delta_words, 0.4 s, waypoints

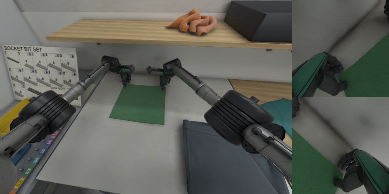R 95 476 566, 0 100 -3, -1 3 100, 30, tips 15 25 124, 21 70 125, 4 70 125, -12 70 122, -27 72 109. L -132 475 604, -1 100 -3, -29 -4 -96, 30, tips 15 -24 124, 21 -69 125, 4 -70 125, -13 -70 122, -27 -71 109. Base. Head 8 38. Camera 1296, -1 71 70, 100 2 0

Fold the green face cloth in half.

R right 1 down 7 open 1t500500500i500500500m500500500r500500500l500500500 L down 6 open 1t500501501i500499499m499499501r500500500l500500500
